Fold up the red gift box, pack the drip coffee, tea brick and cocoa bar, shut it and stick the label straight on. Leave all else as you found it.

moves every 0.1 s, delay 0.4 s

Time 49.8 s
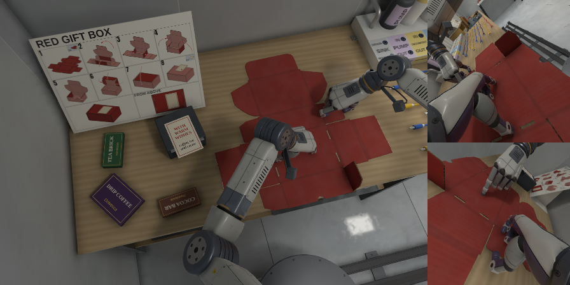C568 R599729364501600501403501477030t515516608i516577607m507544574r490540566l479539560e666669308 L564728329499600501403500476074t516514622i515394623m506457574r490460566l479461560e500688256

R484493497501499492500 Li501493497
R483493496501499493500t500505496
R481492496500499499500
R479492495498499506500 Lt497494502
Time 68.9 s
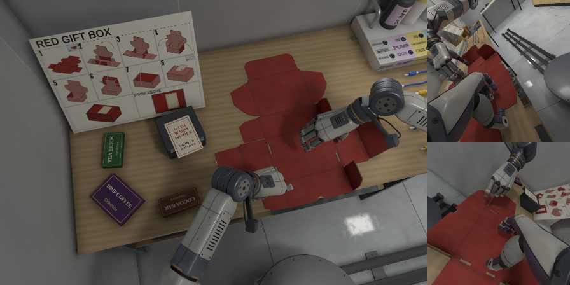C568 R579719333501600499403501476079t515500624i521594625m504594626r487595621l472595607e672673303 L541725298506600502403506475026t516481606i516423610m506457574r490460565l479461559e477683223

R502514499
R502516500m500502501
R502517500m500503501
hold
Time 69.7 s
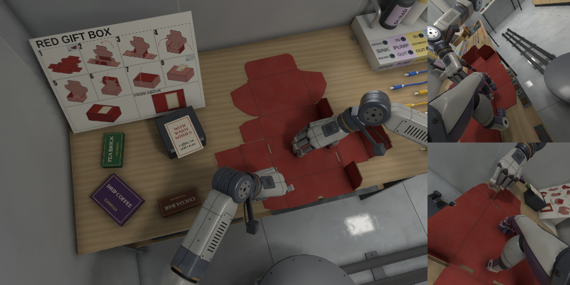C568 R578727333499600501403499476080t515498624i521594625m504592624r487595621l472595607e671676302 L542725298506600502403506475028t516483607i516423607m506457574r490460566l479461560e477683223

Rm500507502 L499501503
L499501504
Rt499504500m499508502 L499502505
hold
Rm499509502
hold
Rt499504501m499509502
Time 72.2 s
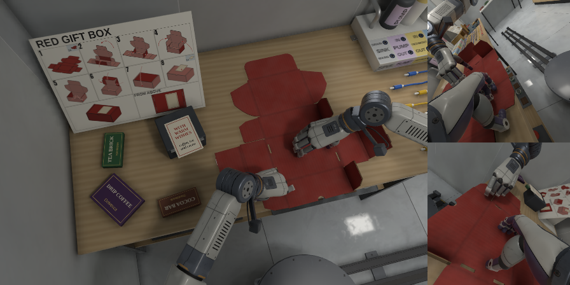C568 R578727333498600501403499476079t515499624i521594625m504593625r487595621l472595607e672676301 L543731299505600502403506475030t517485607i516423607m506457574r490460566l479461560e479686224

Rm498516500 L503501503
L503499503499501501500t498495498
L504496503499501503500
L505494504498500505500t498495498
Rt499503500 L506492504498500505500
Rm499515500 L507491504498500506500t498495497
L508490504498501507500t497495497
L509490505498501507500
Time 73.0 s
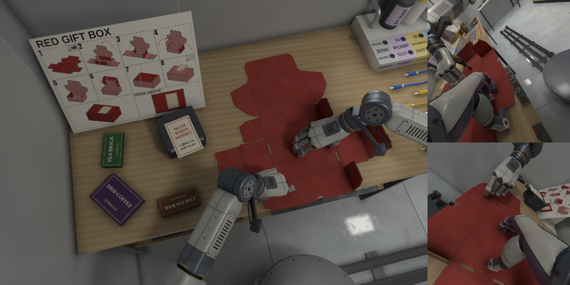C568 R578727333499600501403499476080t515500624i521594625m504595625r487595621l472595607e672676302 L543730299501600501403502475029t516484608i516423607m506457574r490460566l479461560e479685225

L510490505497501507500t497495496
Rm499513501 L511491505497500508500
L513492506497500508500t497494496
Rt499504501m499512501 L514493506498500508500
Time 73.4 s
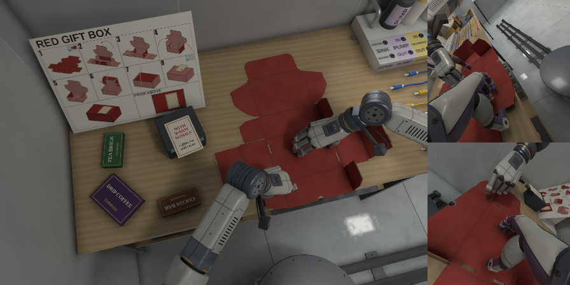C568 R578727333499600501403499476081t515499624i521594625m504596625r487595621l472595607e672676301 L544726299492600499403492476029t516484608i516423607m506457574r490460566l479461560e480685230

L516492507499501502500
Rm499511501 L518491507501501495500
L521492508502501486500
L522494508504500481500
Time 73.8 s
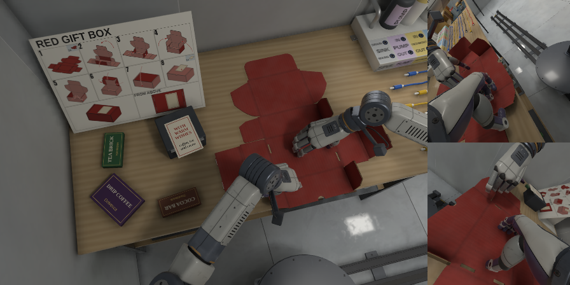C568 R578727333498600501403499476081t515499624i521594625m504596625r487595621l472595607e672676301 L546722299482598496405481475029t516483607i516423607m506457574r490460566l479461560e482684237

Rm500510501 L521499508504500478500t498498498
Rt500503501 L519502508505500478500
Rm500509501 L517505508505501478500t499504501
Rm500508501 L517506508505501478500t500505501
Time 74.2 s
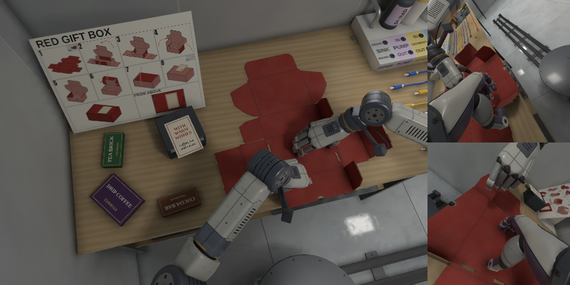C568 R578727333498600501403499476081t515500624i521594625m503597625r487595621l472595607e672676301 L553716301493600499403493476024t515479605i516423607m506457574r490460566l479461560e484685238

Rt500501500i500499500m500508500 L515508508504500478500t500507502
Rt500505500i500497500m500501500 L514507508505500478500
Rt500509501i500495501m500499500 L513509506505499480500t501505501
Rt500511501i500495501m500498500 L514512506504499483500
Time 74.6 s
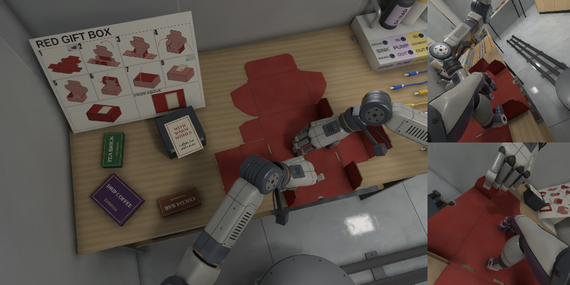C568 R578726333499600501403499476081t515500625i521594625m504597626r487595621l472595607e672676302 L562716303520598506405520477024t514479605i516423607m506457574r490460566l479461560e486690231

Rt500509501i500498501 L514517506503500488500
Rt500507500i500499500 L512520506
Rt500506500 L509520505t501501499
L506518503
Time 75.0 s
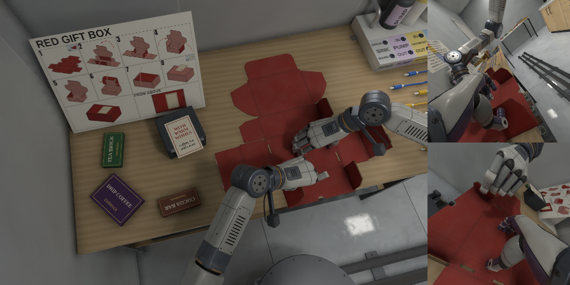C568 R578727333499600501403499476080t515499625i521592625m504595625r487595621l472595607e671676302 L568718305544589511414546478029t515484607i516423607m506457574r490460566l479461560e491695225

Rt500505501i500500501 L503513502
Rt500504501i500501500 L501507502
L499500501499500502500
Rt500503501 L497492501498500503500
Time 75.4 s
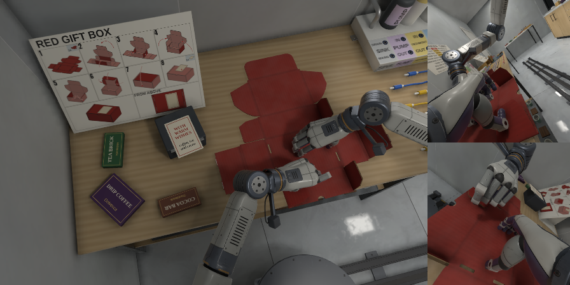C568 R578727333499600501403499476081t516498624i521592625m504595624r487595621l472595607e671676302 L572724306549586513416550479029t516484607i516423607m506457574r490460566l479461560e495698225

L493484500497500507500t501501499
Ri500502500 L488481499497499511500
Rm500500501 L483482498496500515500
Rt499503500 L479486497495500516500t500500499
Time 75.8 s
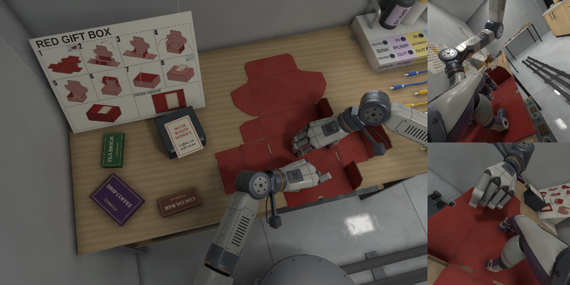C568 R578727333499600500403499476080t515498624i521592625m504595625r487595621l472595607e671676302 L572725306547588512415548479029t516484607i516423607m506457574r490460566l479461560e495698225

L477490496495500515500t499500500
L477495496496500513500
L483498498497500508500
Rt500502500 L491500500499500504500
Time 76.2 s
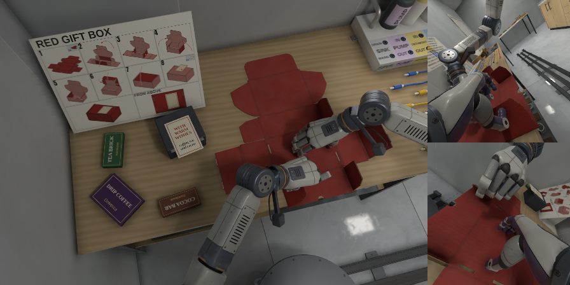C568 R578727333499600501403499476080t516498625i521592625m504595625r487595621l472595607e671676302 L567718305533594509409534477029t516484607i516423607m506457574r490460566l479461560e490694228

L498501502
hold
hold
hold
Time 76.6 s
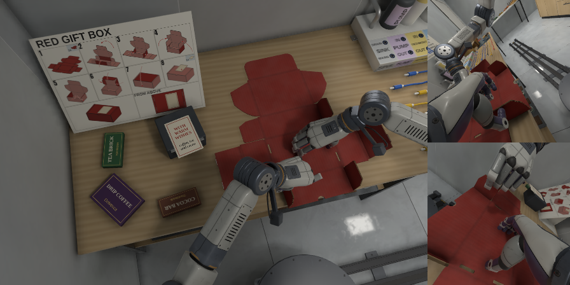C568 R578727333499600501403499476081t515498624i521592625m504595625r487595621l472595607e671676302 L559716303519598505405519476029t516484607i516423607m506457574r490460566l479461560e484688231

hold
L500502502
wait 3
L498503501499500502500t501495499i501505500
L496505501498500503500
L494505501498500505500t501495500
